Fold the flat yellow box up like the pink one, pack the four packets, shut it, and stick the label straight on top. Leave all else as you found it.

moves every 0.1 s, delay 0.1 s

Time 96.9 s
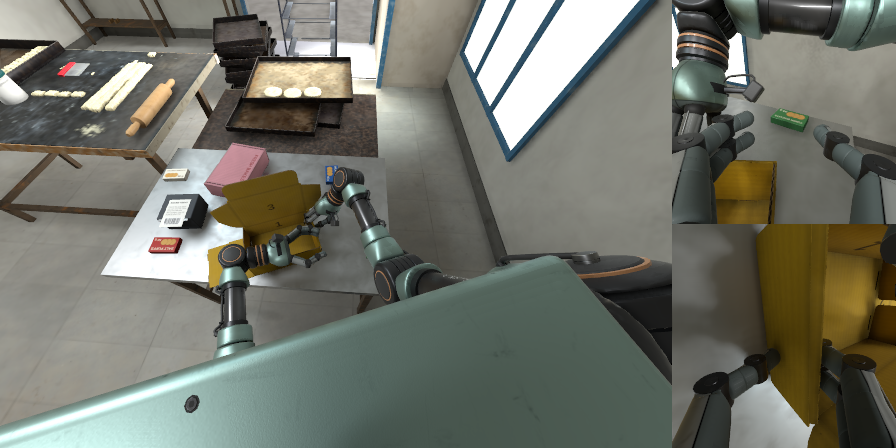C560 R481674349450585483419447474011t500488643i512516646m488516646e537620284 L487653322594518530531500405059t500539646i512463647m488463647e452628228

Rt500516492i500484494 L500512500
L501509499
L501505499
L500504499
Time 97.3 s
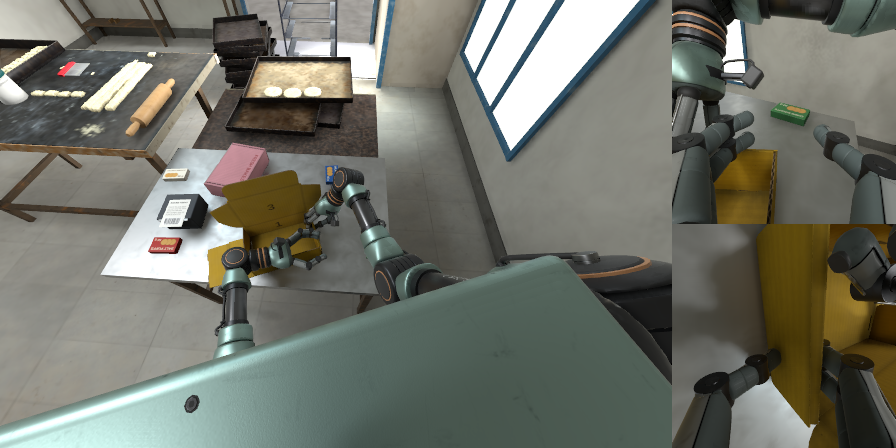C560 R481675349450585483419447474007t500489643i512514646m488514646e537620284 L488658322594517530531500405059t500539646i512463647m488463647e452628229

L500504500
L500504500
L500504499
L500505499
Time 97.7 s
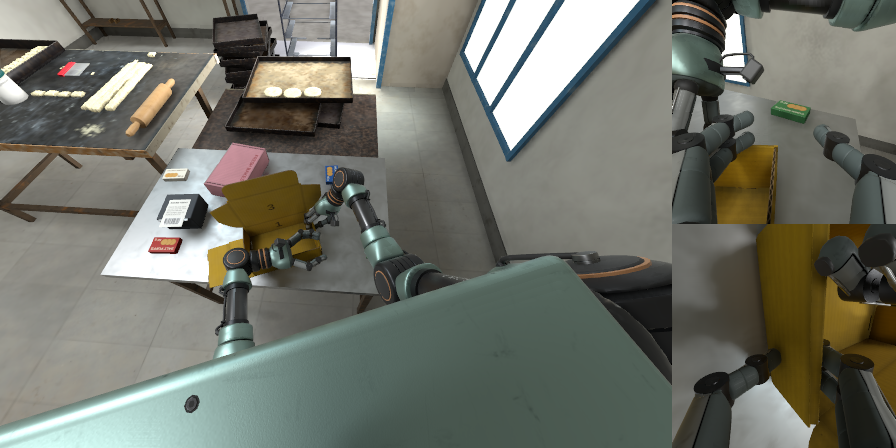C560 R481675349450585483419447474007t500489643i512514646m488514646e537620284 L488660322594517530531500405059t500539646i512463647m488463647e451628230

L500506499m500499500
L500507499
L500508498
L500510498m500498500
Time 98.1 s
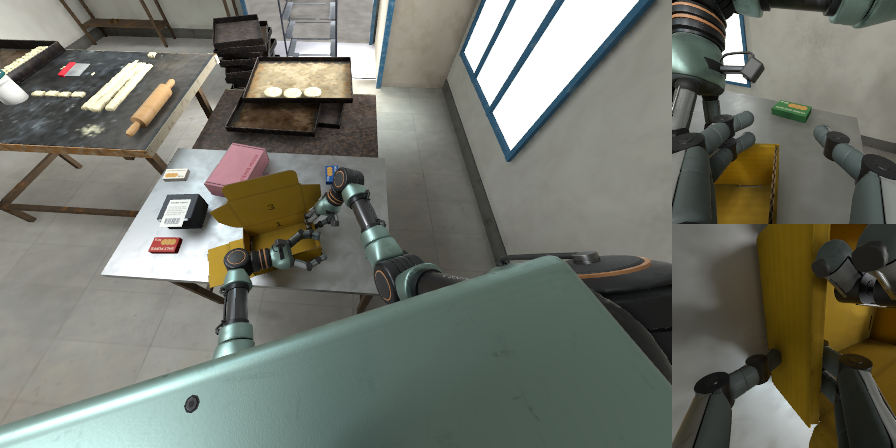C560 R481675349450585484419447474005t500490643i512513645m488513645e537620284 L488661323594517531531502405058t500539646i512463647m488463646e451628231

L500511498
L500513497m500497501
L500514497m500496501
Lm500495501
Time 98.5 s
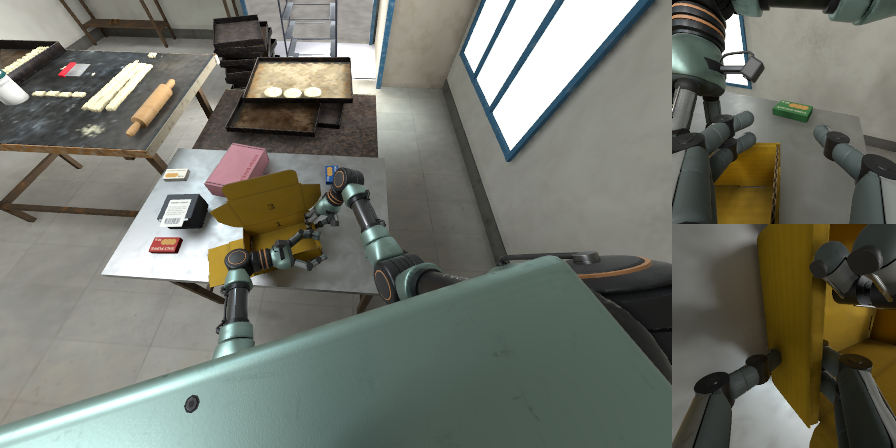C559 R481675350450585484419448474005t500490642i512513645m488513645e537620285 L488662323594516531531504405058t500539646i512463647m488464646e450628231

hold
Rt500513495i500487495
Rt500509496i500491496m500490496 Lm500494501
Rt500503499i500497499m500497499
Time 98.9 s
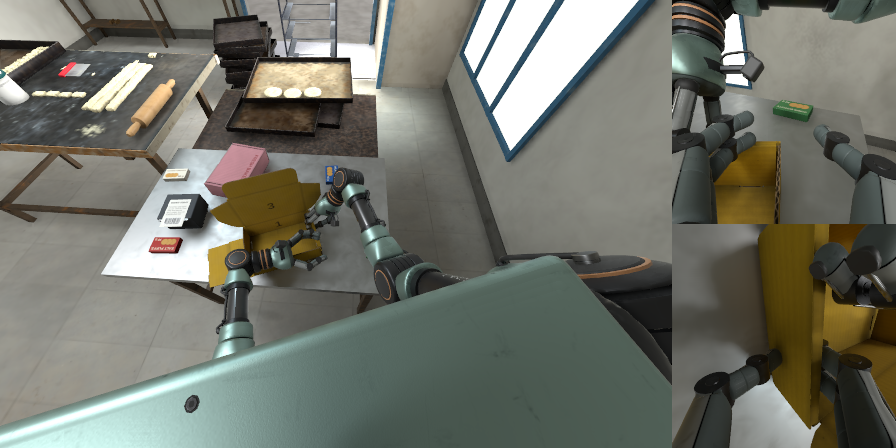C559 R481675350450585484419448474005t500490642i512513646m488513646e537620285 L488662323594516531531505405058t500539646i512463647m488464646e450628232

Rt500499500i500501500m500501500 Lm500493501
Rt500498500i500502500m500502500 L500512497494500500500
Rt500498500 Lm500493501
Lm500493501
Ri500501500 Lm500493501
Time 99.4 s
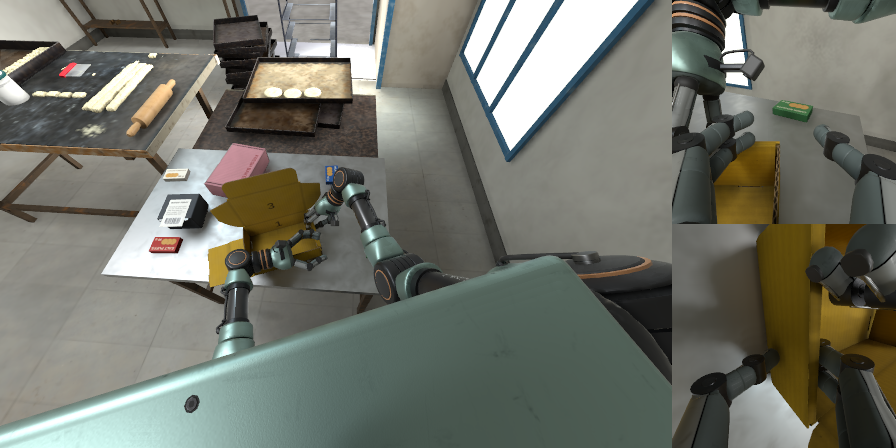C559 R481675350450585484419447474011t500487643i512515646m488515646e537620285 L488662323594516531531504405059t500539646i512463647m488463646e450628232

Rm500501500
Lm500493501
Rt500501499 Lm500492501
hold
Rt500502499
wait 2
R499501502 Lm500492501
hold
R500500502
Lm500492501
L499512498
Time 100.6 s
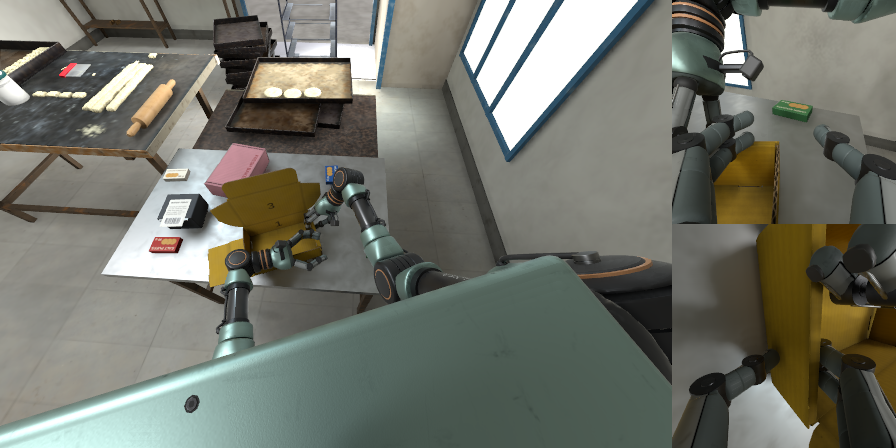C559 R481675350450585484419447474011t500487642i512516646m488516646e537620285 L488662323594516531531504405059t500539646i512463647m488462647e450628232

Rt500495503i500499500m500499500 L499506498m500492501
Rt500498502i500497499m500497499 L499495498
Rt500500501m500496499 L492482496m500492501
Rt500503499i500496499m500496499 L479470493m500494500
Rt500504499i500496499m500496499 L464470491498500502500t500499500i500501500m500501499
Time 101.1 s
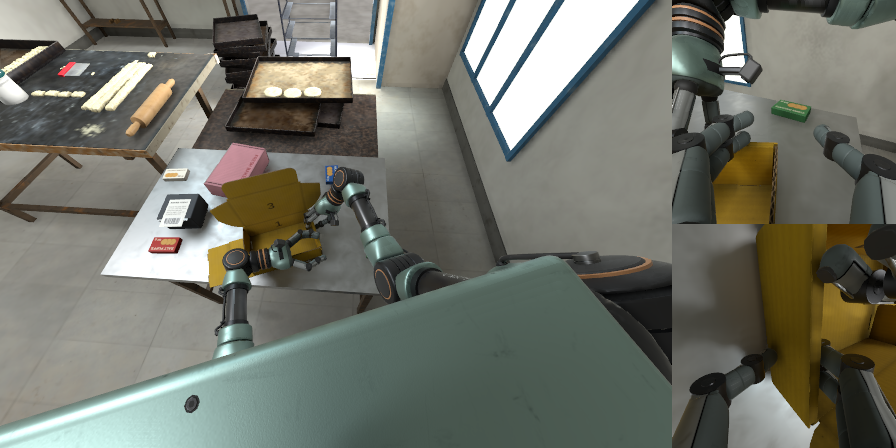C560 R481675350450585483419447474012t500485644i512515646m488515646e537620285 L487660322594517531531502405061t500539646i512463647m488458648e450628229

Rt500505499i500495499m500495499 L453479493498501506500m500498499
Rt500506498 L447490498497501509500t500495499i500504499m500501499
R501500500t500507497i500494498m500495498 L444497503496502511500t500497500i500503500m500503500
R508500503t500508497i500493498m500494498 L444500506496502513500t500496500i500504500m500512500
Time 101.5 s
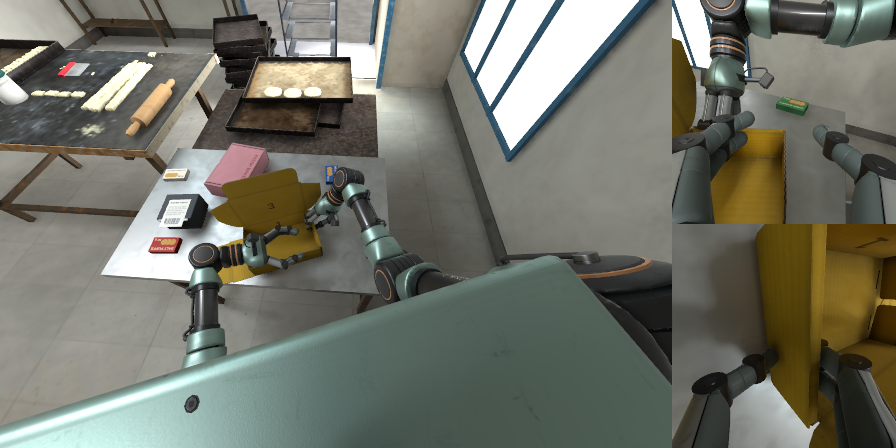C560 R481675350450585483419447474009t500486644i512512646m488512646e537620284 L469651320592526529530500405060t500537645i512464647m488455647e437629226

R518499506t500509497m500493498 L444501506496501514500m500512500
R527499508500501500500i500493498 L448500505496501513500t500496500i500503500m500501500
R531499508t500509496i500492497m500492497 L454500503497501511500t500498500m500502500
R531499508500501500500t500510496i500491497m500491497 L468500502498501508500t500498500i500502500m500503500
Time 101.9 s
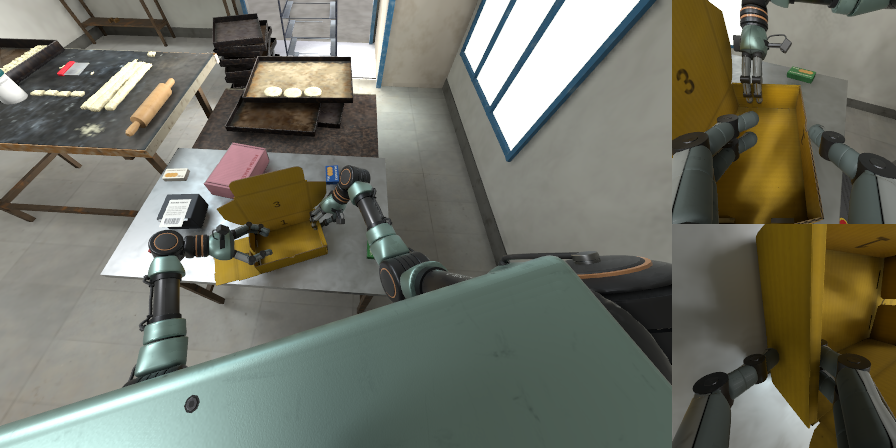C560 R488675351450585484419447474008t500487644i512512646m488512646e541620285 L446651322586543526528500404049t500533645i512468647m488465647e420625231

R530499509 L485500501t500493499i500505499m500508499
R530499510500501500500 Lt500499500i500501500m500501500
R530499510 Lt500502500m500502500
R530499509500501501500 L501499499
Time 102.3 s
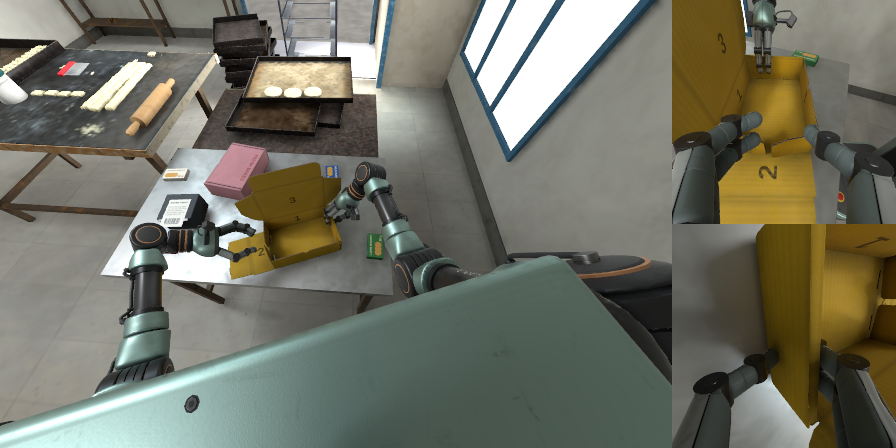C560 R499675355450585484419448475007t500487644i512512646m488512646e550620288 L437652323583550524527500404041t500528645i512471646m488469646e415623233

R529499509500501501500
R523499507
hold
hold
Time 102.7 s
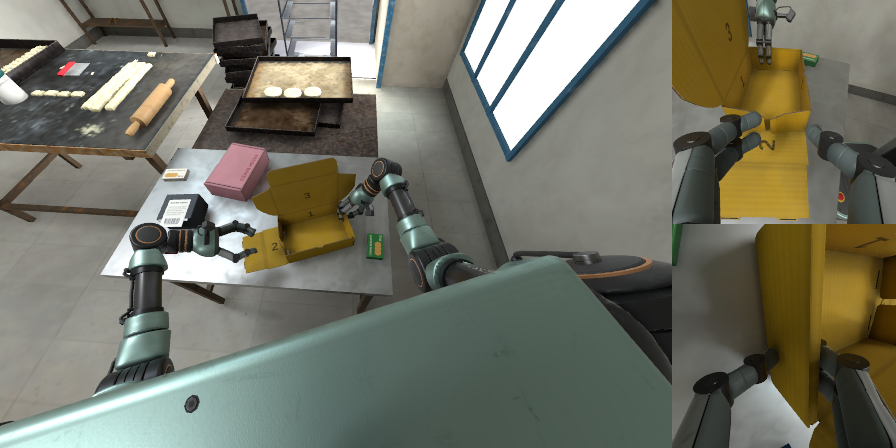C560 R510675359449585485419447476007t500487644i512512646m488512646e557619290 L437652323583550524527500404045t500532645i512470646m488469647e414623233

hold
hold
hold
R501499499
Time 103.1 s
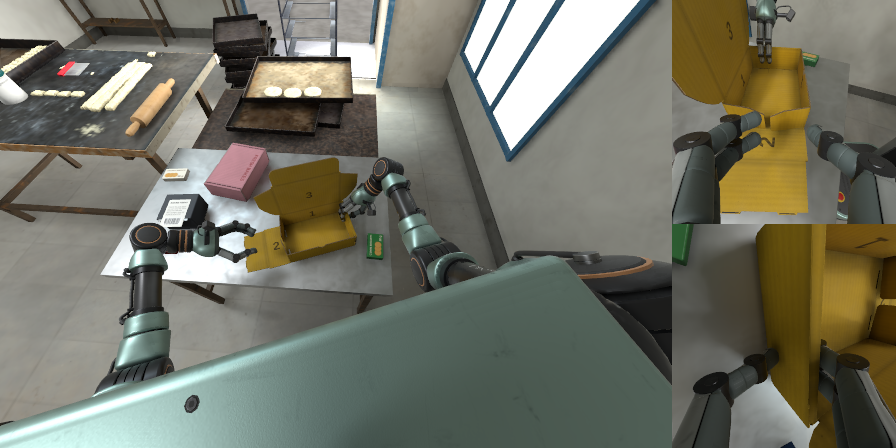C560 R511675359449585485419447476007t500487644i512512646m488512646e558619291 L437652323583550524528500404045t500532645i512470646m488469647e415623233

R501499497 L501500499
hold
R501499498
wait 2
Rt500508497i500493497m500493497 L495506500512509505500
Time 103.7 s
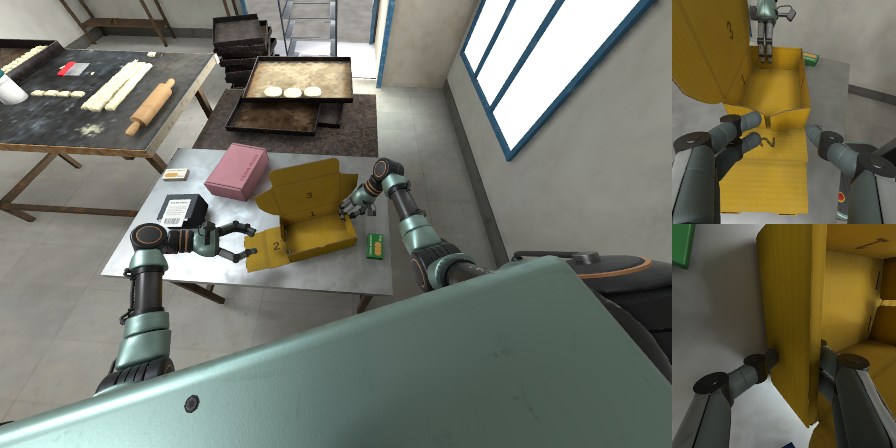C560 R511675359449585485419447476007t500487644i512512646m488512646e558620290 L437652323583550524528500404045t500532645i512470646m488469647e415623233

Rt500503499i500497499m500497499 L489513501525518510500
Rt500499500i500501500m500501500 L485517502533524513500t500496499i500503499m500503499
R500497499 L484518502535525514500t500498500i500501500m500502500
R500491499t500499500i500502500m500502500 L484518502536526514500t500497500i500503500m500503500
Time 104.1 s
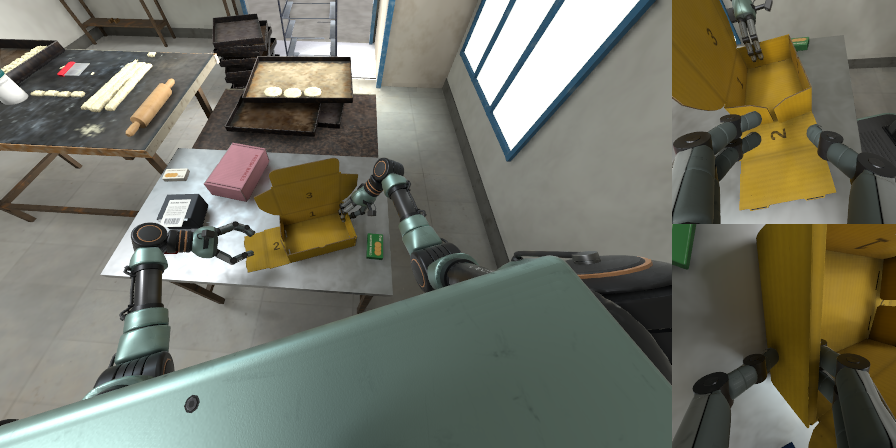C560 R511675359449585485419447476009t500486644i512512646m488512646e558620290 L433656323582552521506529405044t500531645i512470646m488470646e414622236

R501483499i500500499m500500499 L484519502537526515500t500501500i500499500m500499500
R501474499t500496500i500504500m500504500 L484519502537526514500t500500501i500500501m500500501
R500467498500501500500t500495500i500506500m500506500 L484519501537526515500i500500501m500501500
R499461493498505500500t500485500i500515500m500515500 L485518501536525514500i500501500m500501500
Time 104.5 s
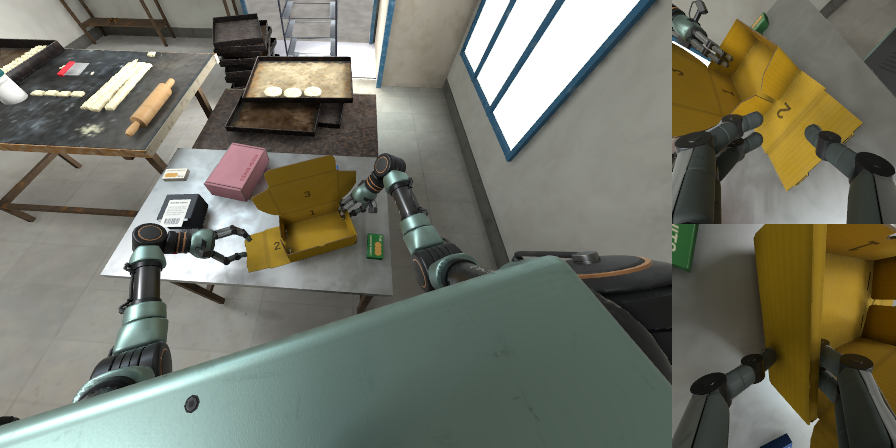C560 R511669359449585485419447476014t500484645i512515646m488515646e559620290 L427665324579558520466569435041t500530645i512471646m488471647e412620240

R497462487493510500500t500495501i500505500m500505500 L487515501531522512500
R490472485485520501500t500490501i500509500m500509500 L492509500519514508500
R483484487479530501500t500496500i500505500m500505500
R480493488475535502500t500492500i500509500m500509500
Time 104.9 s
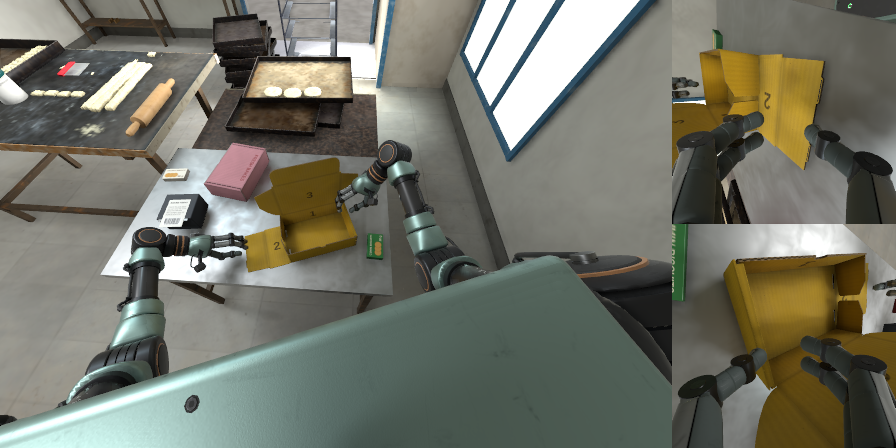C560 R509655355447583485416446494034t500473646i512525647m488525646e560620288 L421671325576561522441579481040t500529646i512472646m488472647e411619242

R479497488474537502500t500497500i500504500m500504500 L501499500500500500500
R479503487474537501500t500494500i500506500m500506500
R479507487475536501500t500496500
R479513487474537501500t500495500i500505500m500505500
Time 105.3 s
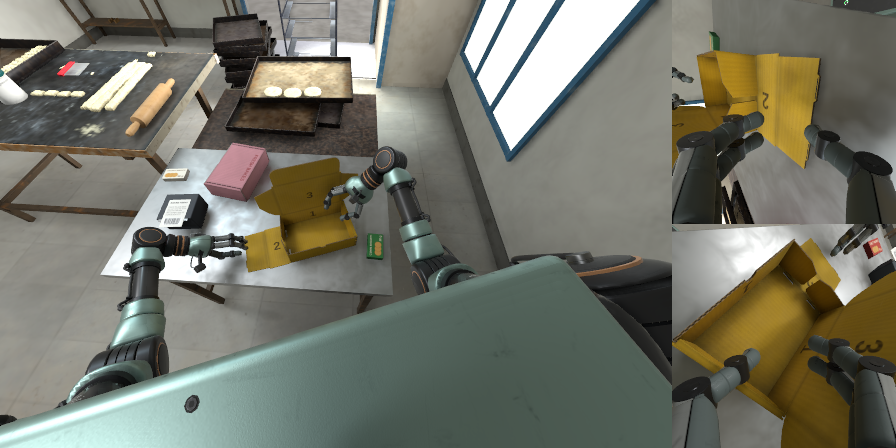C560 R501653350438577486430453553048t500467645i512532647m488532647e558623283 L421671325576562522441579482040t500529646i512472646m488472647e411619242

R479518487474538502500i500504500m500504500
R481524488477534501500t500497500
R484527490481528501500
R490534493488518501500
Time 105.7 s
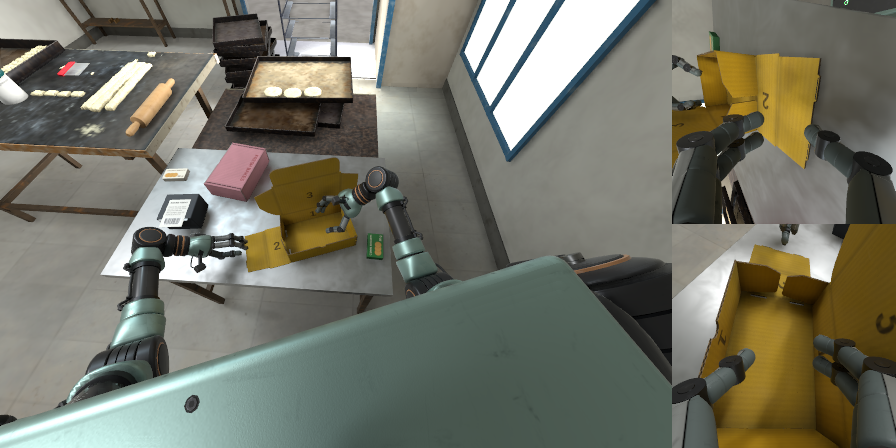C560 R492660346431572493468478592058t500462645i512537647m488537646e554626274 L421671325576562522441579482040t500529646i512472646m488472647e411619242

R497537497
R501532499
R502522500
R501513499
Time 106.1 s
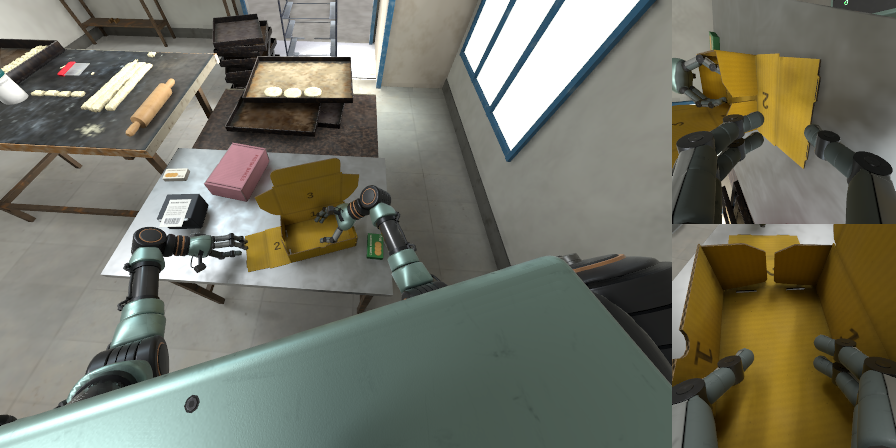C560 R489674345429571496483488598059t500461645i512538647m488538646e552627270 L421671325576562522441579482040t500529646i512472646m488472647e411619242

R501508499
R500507499
R501509499
hold
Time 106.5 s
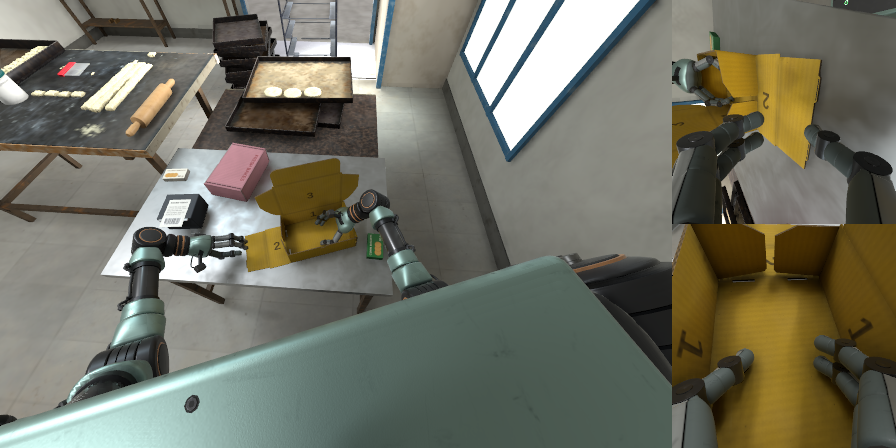C560 R489678345429570496483488598059t500461645i512538647m488538646e552627271 L421671326576562522441579482040t500529646i512472646m488472647e411619242

hold
hold
hold
hold
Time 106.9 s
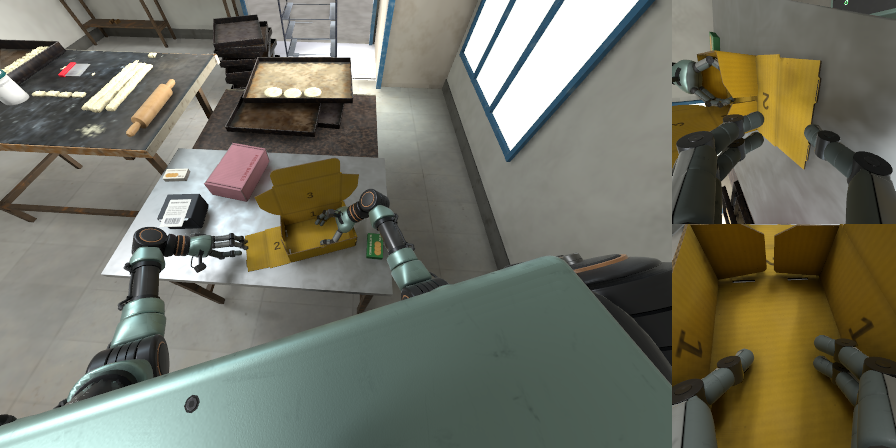C559 R489678346429570495483489598059t500461645i512538647m488537646e552626273 L421671326576562522441579482040t500529646i512472646m488472647e411619243

Rt500500501 L500499501
Rm500501500
hold
Rt500499501
Rt500499502
R501509499 L501502501
R501511499 L502506501
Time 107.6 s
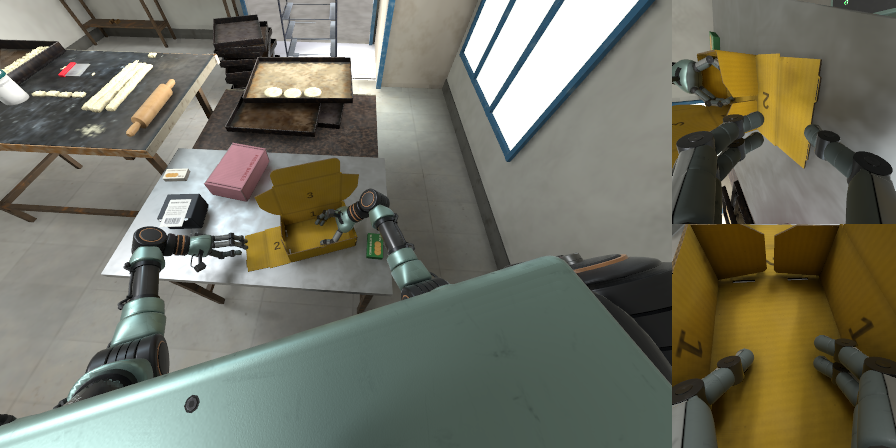C559 R489678346429570495483489598059t500461645i512538647m488538646e552627273 L421671326576562522441579482040t500529646i512472646m488472647e410619244

R501513498 L503508502
R501515498 L503509502500501500500
Rt500500501 L504506503
R501515498 L505503503
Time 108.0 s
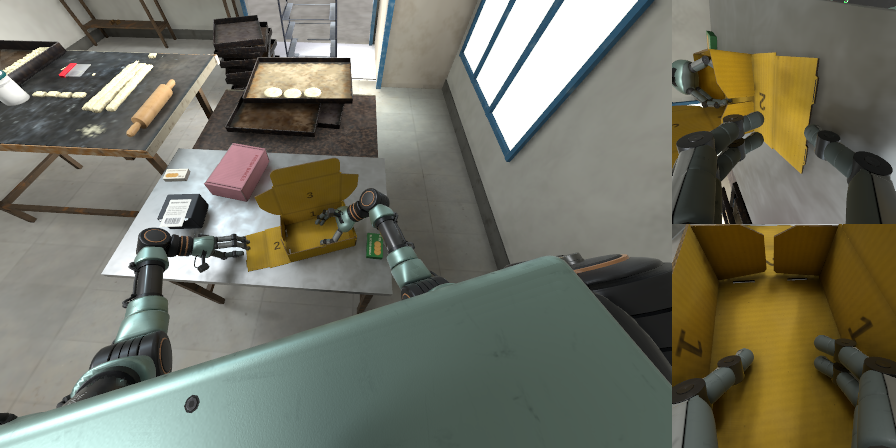C559 R489678346429570495483490598060t500461646i512538647m488538646e552626274 L422674327576562522441579483040t500529646i512472646m488472647e411618246

L507501503
L507500502
Rm500500501 L506500502t500500499
L506501503
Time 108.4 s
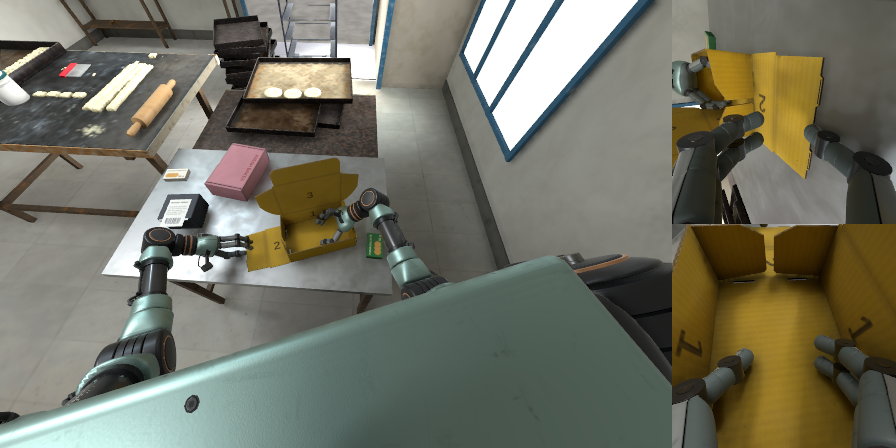C559 R489678346429570494483490598060t500461646i512538647m488538646e552626274 L424675328576562521440578483040t500529646i512472646m488472647e413619246

hold
Lt500499500
hold
hold
L507493503t500498501
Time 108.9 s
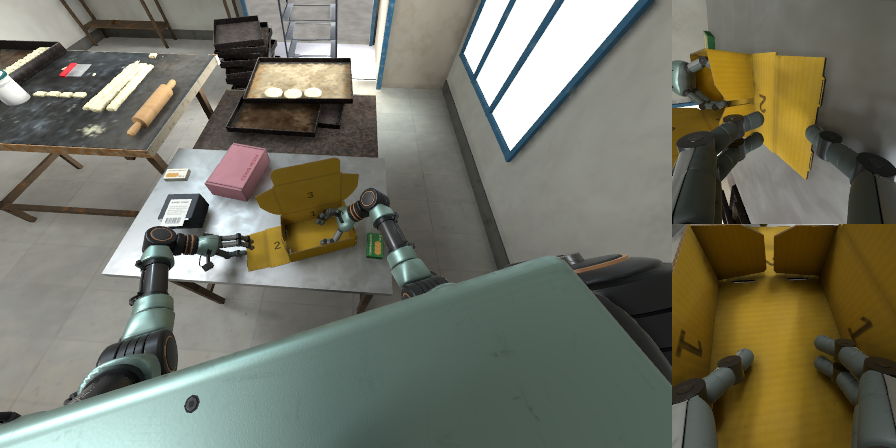C559 R489678347429570495483490598060t500461646i512538647m488538647e552626275 L425675328575563521440578483041t500530645i512472646m488472647e413619247

L510484504
L514478505
L517477506t500492499
L522479507t500489499
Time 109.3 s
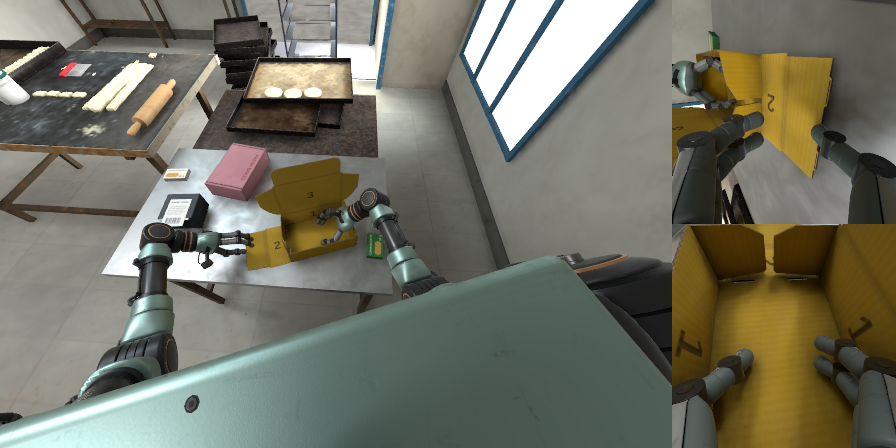C559 R489678346429570495483490598060t500461646i512538647m488538647e553626274 L426670328574563521439577483047t500537646i512472646m488472647e414620245

Rm500499500 L526481508501500497500t500486499
Rt500500501m500499500 L527485508t500485498
L523488507t500494499m500501500
L506491503t500502501
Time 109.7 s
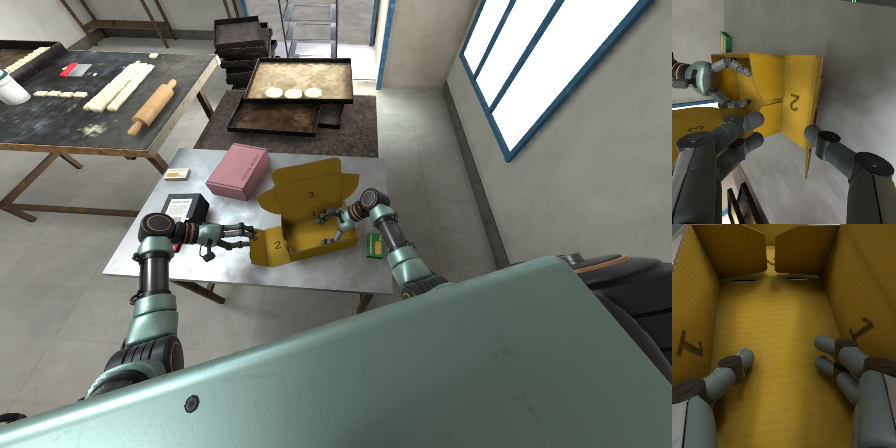C559 R490678347429570495483490598059t500461645i512538647m488539647e553626275 L431661330574564522438577483039t500529645i512472646m488472647e417621245

L487492498t500502501
L472500493t500497500i500502500m500503500
L467507491t500500501m500502500
L477508495t500497499i500503499m500503499
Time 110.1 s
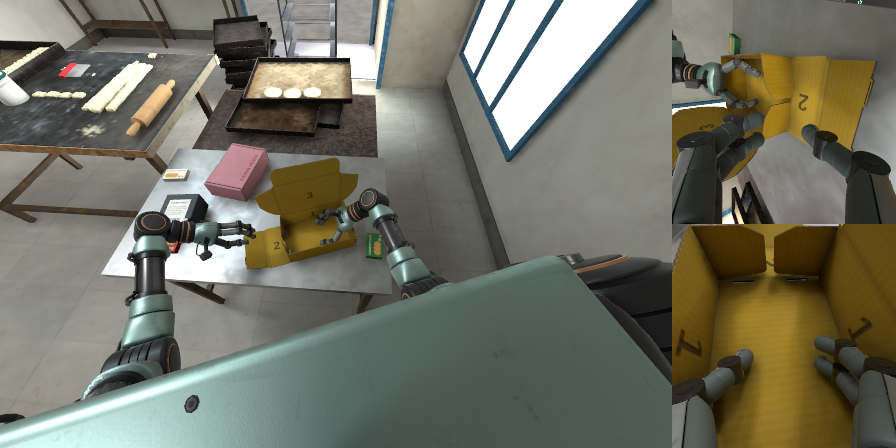C559 R488678346428570495483490598060t500461646i512538647m488538647e552626274 L429658329575562522440579483035t500526645i512473646m488473647e413620243

L491504499t500502500i500501500m500501500
hold
hold
Lm500499500
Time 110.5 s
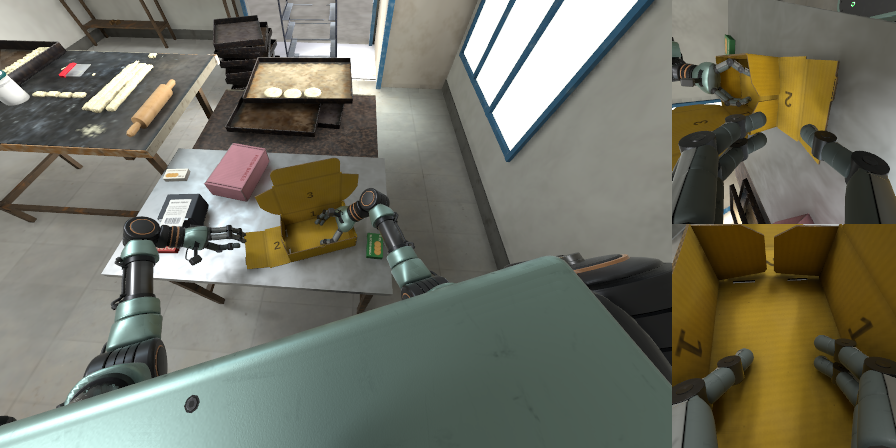C559 R489678346429570495483490598060t500461646i512538647m488538647e552626274 L423660327576561522441579483034t500526645i512475646m488475646e410619242

hold
L500501502
hold
L500501502
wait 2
L496513500t500501500i500499500m500499500
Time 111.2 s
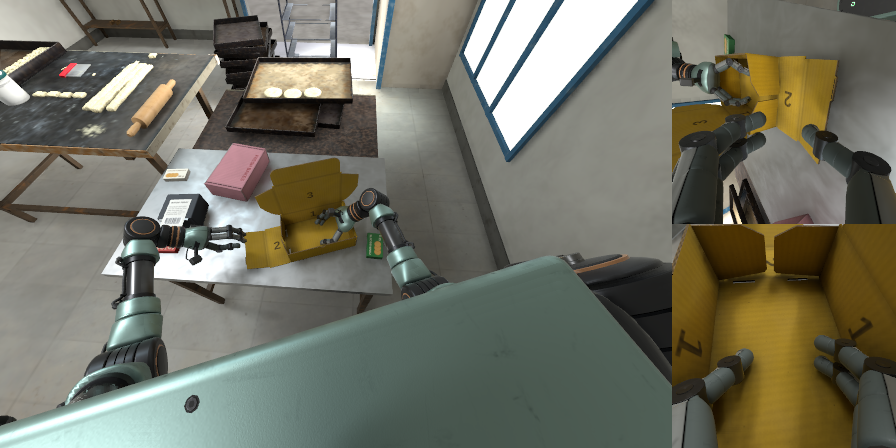C559 R489678346429570495483490598060t500461646i512538647m488538647e552626274 L423660328576562522441579483035t500526645i512475646m488474646e410619243

L492526499t500503500i500497500m500498500
L491532499m500498500
L496528501t500504500i500496500m500496500
L509518504
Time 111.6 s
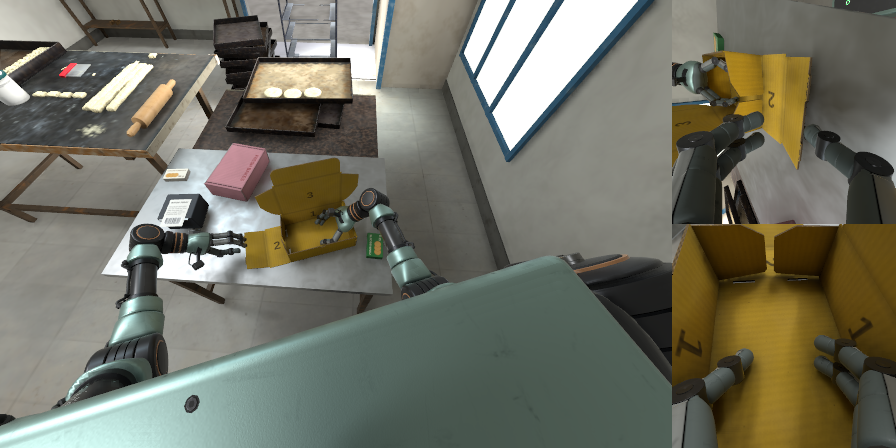C559 R489678346429570495483490598060t500461646i512538647m488538647e552626274 L421670327576561522441579483040t500529645i512472646m488472647e410618244

L522508508t500504500i500496500m500496500
Rt500501500 L529503509m500497500
L531501510
L527501509
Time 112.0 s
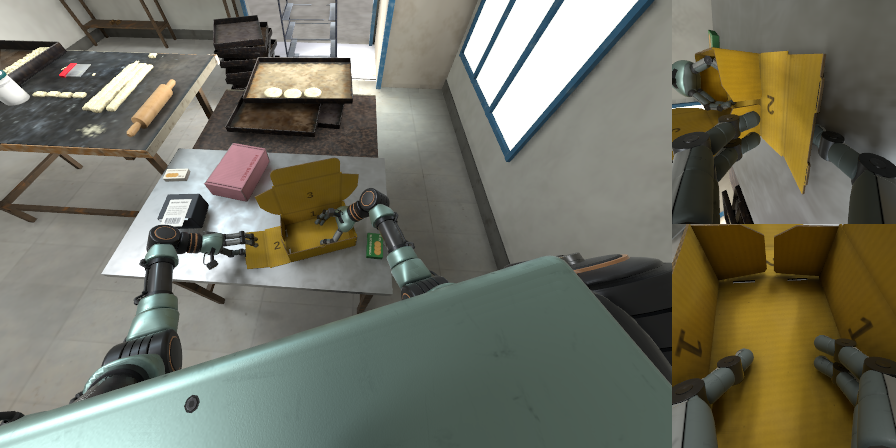C559 R489678346429570495483490598060t500460645i512538647m488538646e552626274 L429674330576562522441579483048t500533645i512468646m488468647e415620246

Rt500501501 L525501508
R501515498 L524501508
L524500508
L522500508
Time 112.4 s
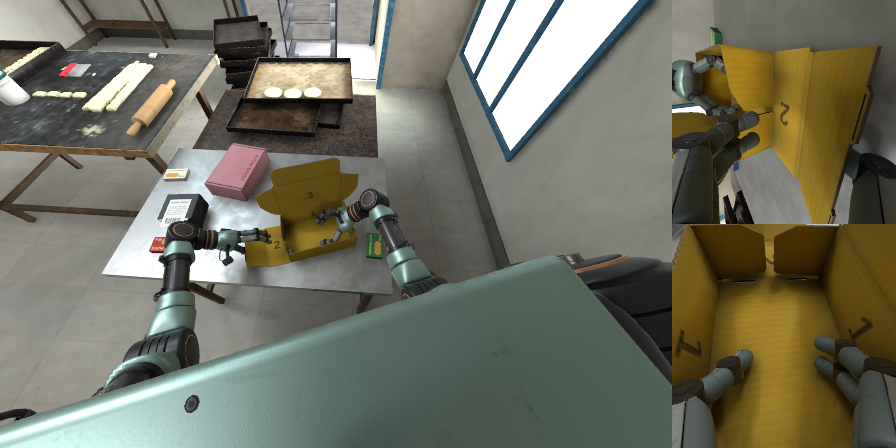C559 R489678346429570495483489598060t500461645i512538647m488538646e552626274 L440674333576562522441579483049t500534645i512468646m488468647e422622247

Rt500502502 L519498507
L517491506
L515483505
L517477506t500497500
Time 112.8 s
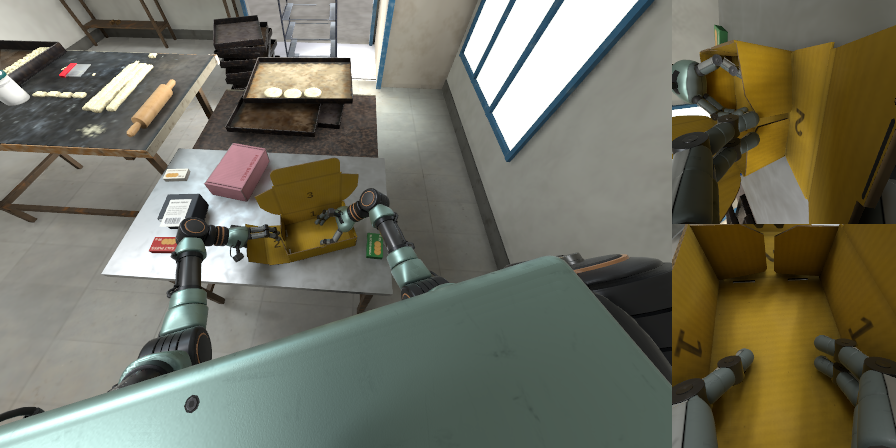C559 R489678346429570495483490598060t500461645i512538647m488538647e552626274 L446672334576562522441579483051t500536645i512468646m488468647e427623248

L519477506
L517481506t500495500
L509487504t500497500i500501500m500501500
Rt500501501m500498500 L490490499t500495499i500503499m500504499
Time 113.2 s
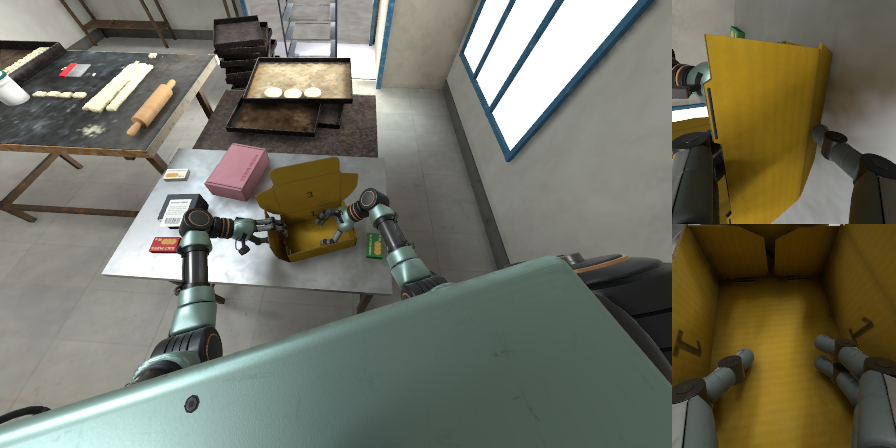C559 R489678346429570494483490598060t500461646i512538647m488538647e552626274 L453663336575562522440579483051t500536646i512468646m488468647e431624248

L472490493t500494499i500504500
L460487490t500494499i500504500m500504500
L456485489t500495499i500504500m500504500
L454485488t500495500i500504500m500504500
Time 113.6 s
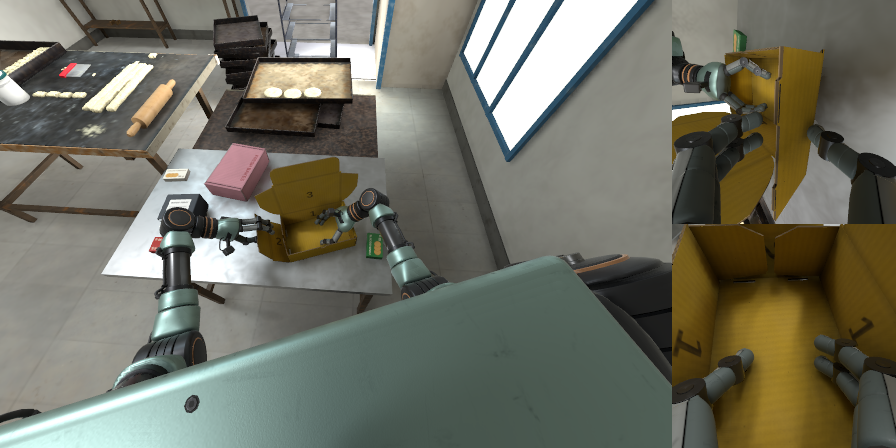C559 R489678346429570494483490598060t500461646i512538647m488538647e552626274 L442658333576562522441579483042t500531645i512472646m488472646e425623246

L453487488500500499500t500495499i500505499m500505499
L455493489500500498500t500494499i500505499m500505499
L462499490501500497500t500499501i500502501m500501501
L477501494t500498500i500502500m500501500
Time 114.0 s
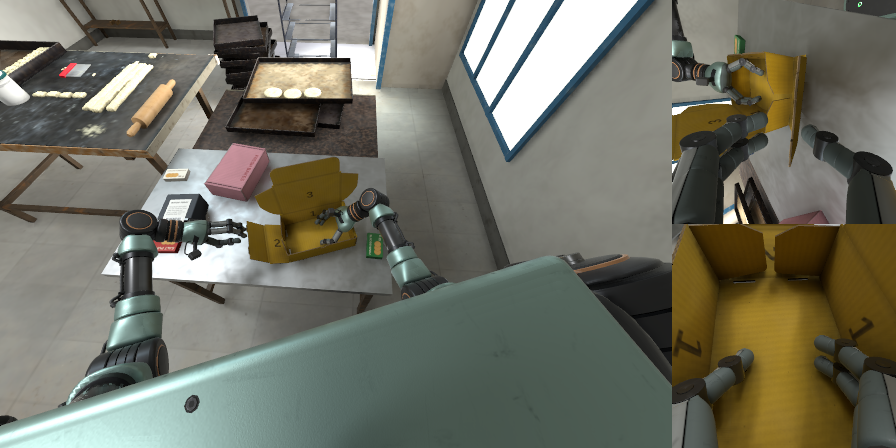C559 R489678346429570494483490598060t500461646i512538647m488538647e552626274 L424654328577560522442580483031t500525644i512477645m488477645e410619243

L491501499500500499500t500489497i500508498m500508498
Lt500498500i500501500m500501500
Lt500493499i500506499m500505499
Lt500505503i500496502m500496502
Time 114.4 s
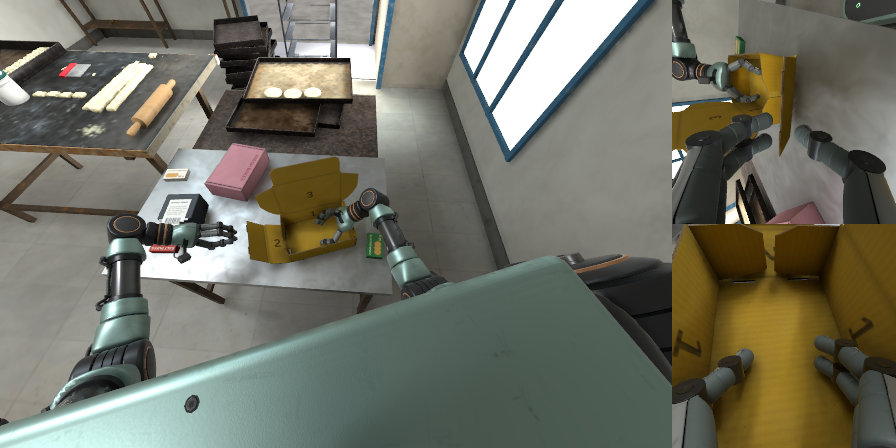C559 R489678346429570494483490598060t500461646i512538647m488538647e552626274 L420654327578559522443581484022t500520644i512481645m488480645e406617242

hold
L499506501t500505501
L496517500t500502500i500498500
L496527500500501500500
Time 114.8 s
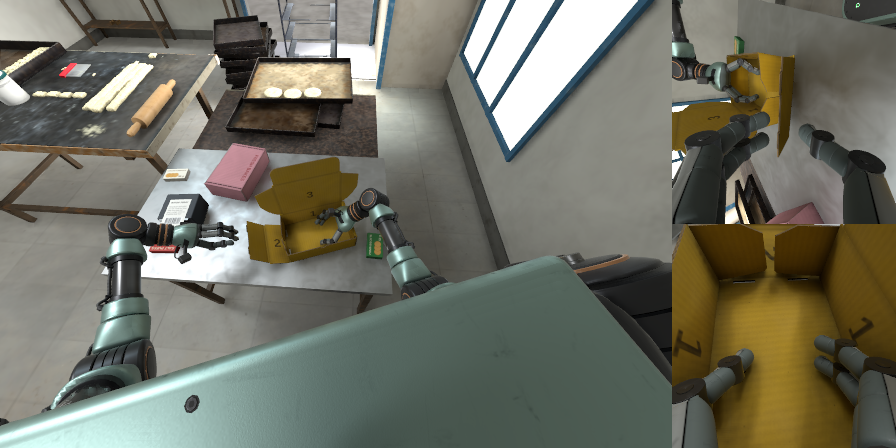C559 R489678346429570494483490598060t500461646i512538647m488538647e552626274 L420655327578559522443581484029t500524646i512478647m488478647e406617242

L498533501
L504530503
L511521504
L518509506t500501500i500499500m500499500
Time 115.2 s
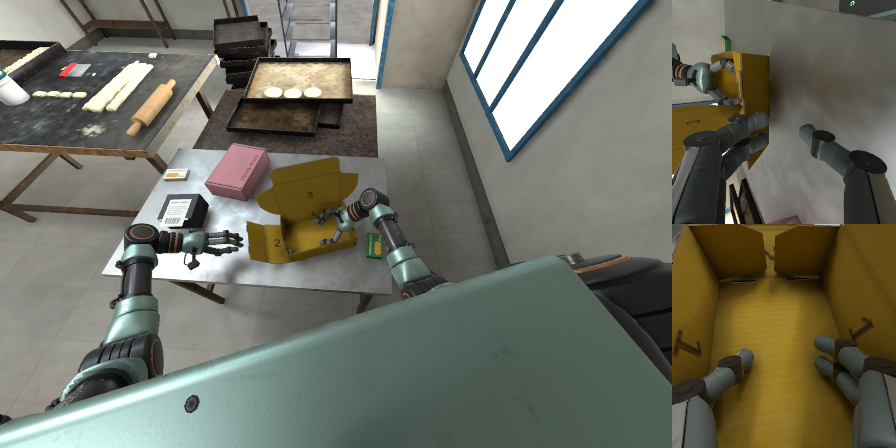C559 R489678346429570494483490598060t500461646i512538647m488538646e552626274 L420667327578559522444581485029t500524645i512477646m488477647e408617245

L523498507
L528488509t500502500i500498500m500498500
Rt500501500 L531482510t500501500
L533482512t500503500i500497500m500496500
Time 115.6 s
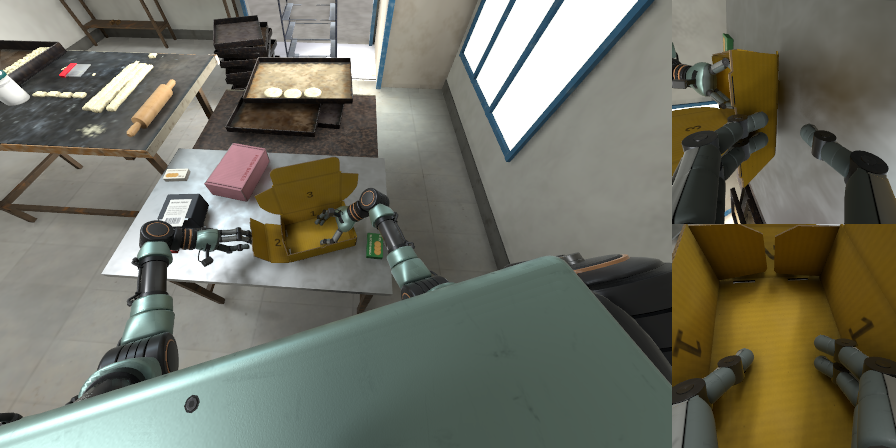C559 R489678346429570494483490598060t500461646i512538647m488538646e552626274 L430665330578559522443581485032t500525645i512476647m488476647e414620245

Rm500498501 L535486516t500502500i500497500
L535493520500500499500i500498500m500497500
Rt500502501 L535499523500500498500
L532503521500500498500m500498500
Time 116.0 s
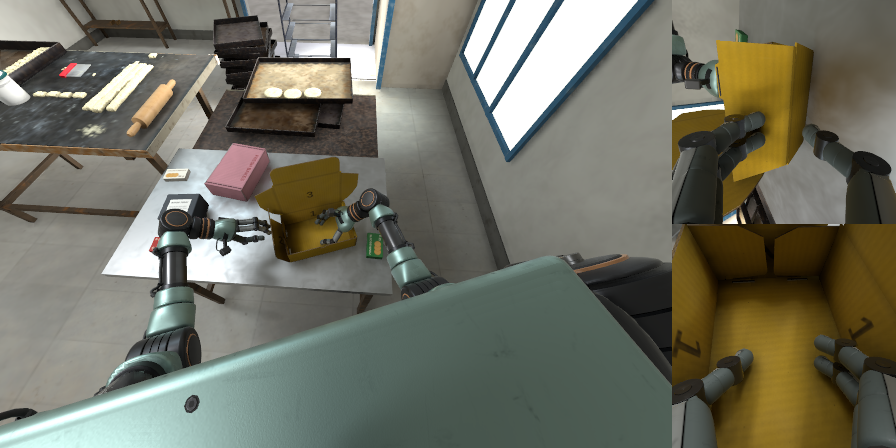C559 R489678346429570495483489598060t500461645i512538647m488538647e552626274 L444660336578558522444581485037t500527646i512473647m488473647e422622248

L527506516500500498500
L518506511500500498500
L509505506
Rt500502502m500498500
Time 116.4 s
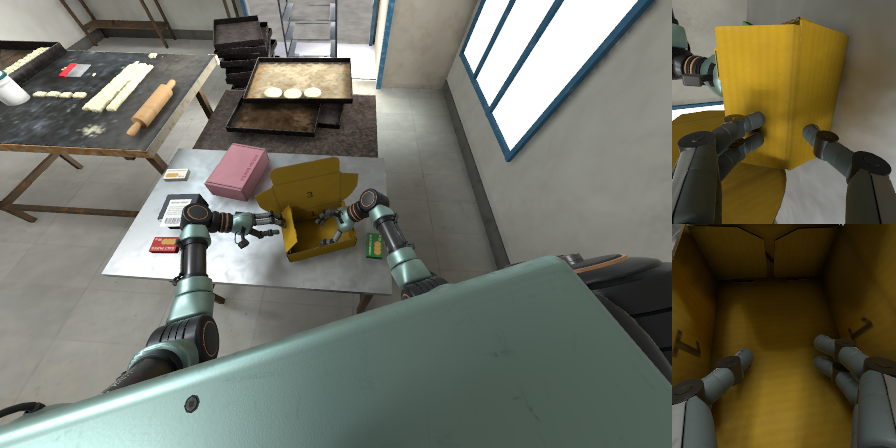C559 R488678346428570495483489598060t500461645i512538647m488538647e552626274 L453662341580556522446583485037t500527646i512474646m488472646e429621253

hold
Lm500501500
L502503502
L505507503500500499500
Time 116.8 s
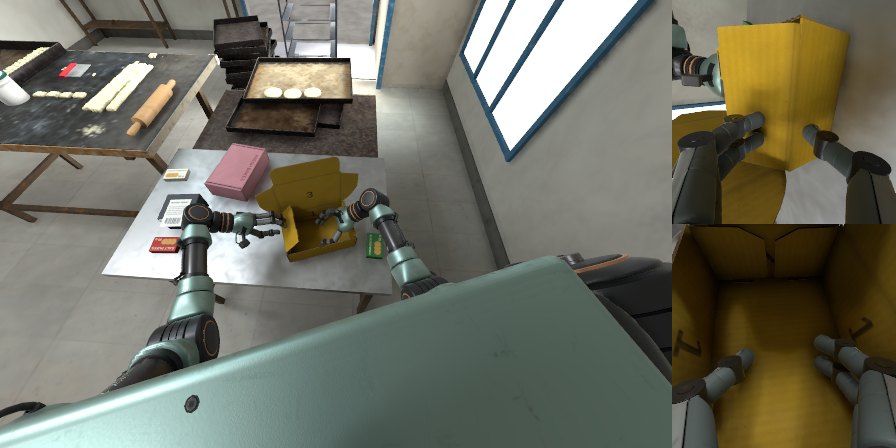C559 R489678346429570495483490598060t500461646i512538647m488538647e552626274 L453662341580556522446583485037t500527646i512473646m488472646e430621254

L508510504499500503500t500501500i500499500
L508510506497500510500
L507508507496500516500i500500501
L505509508495499519500
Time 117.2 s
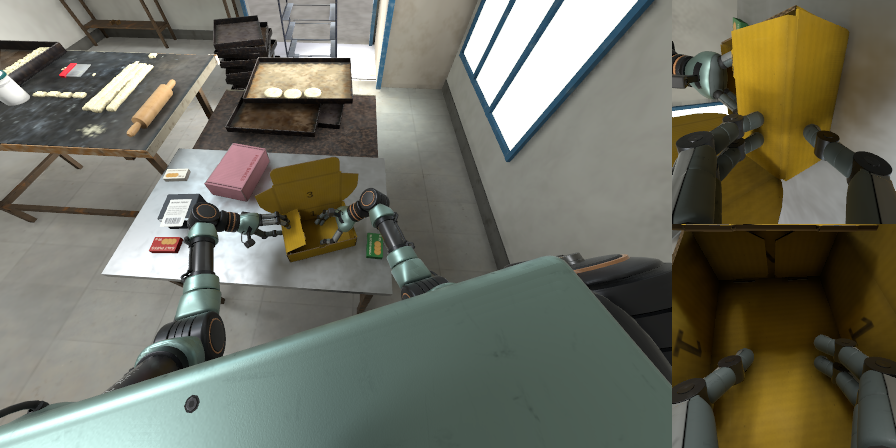C559 R489678346429570495483490598060t500461646i512538647m488538647e552626275 L456665343575562521440578484039t500528645i512472646m488472646e433621255

L504511507494499519500t500494498i500504499m500504499
L502513507495500516500i500505499
L500514506496500513500t500495499
Rt500501500 L499514505497500509500i500504499m500504500
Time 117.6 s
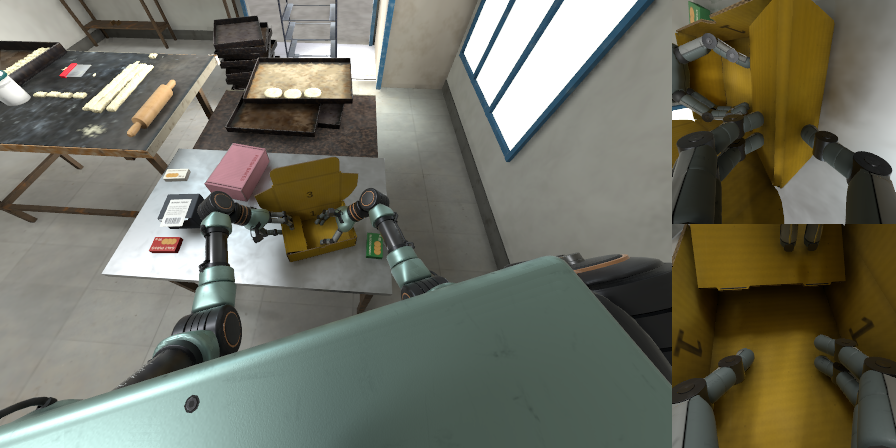C559 R489678347429570495483490598059t500461646i512538647m488539647e552626275 L456669345559579516424561479034t500525644i512473646m488473646e440620258

Rm500497499 L498512503498500506500t500499501i500504499
L498510501499500504500t500499500i500505499m500504499
L497508500499500503500t500497500i500505499m500505499
Rm500497500 L497507500t500496499i500505499m500505499
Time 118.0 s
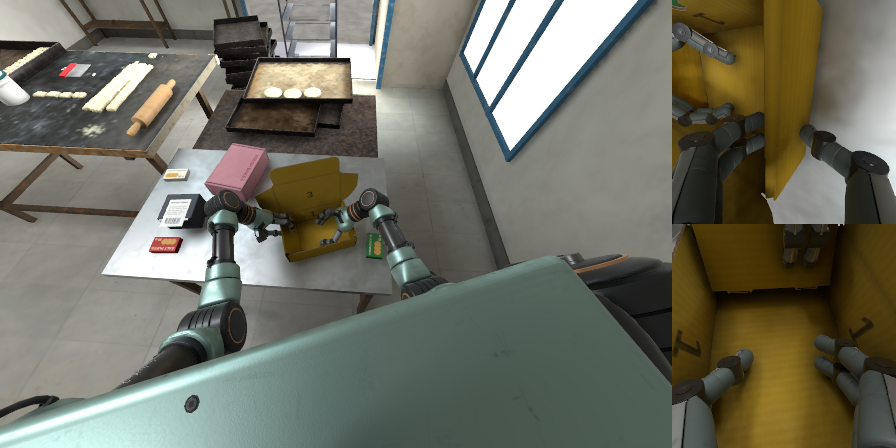C559 R488678346428570495483490598060t500461645i512538647m488538646e552626274 L456673345552584515419554478031t500524644i512475646m488475646e442619259

L496506500t500495499i500506499m500505499
L496505500t500495499i500506499m500506499
L496504500t500496499i500507499m500507499
Rt500502501 Lt500496500i500508499m500508499
